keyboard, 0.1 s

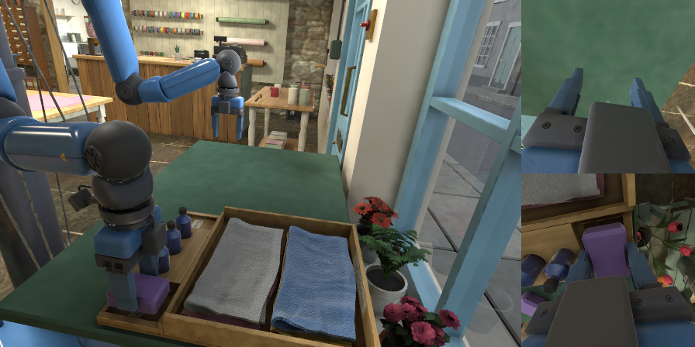R -169 359 356, 0 100 0, -18 0 -98, 54. L -94 290 965, 0 100 0, -98 0 17, 69. Base. Camera 1189, 2 40 91, 100 -6 0

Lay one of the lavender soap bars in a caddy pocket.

R> d1 x4 L> f1 w4
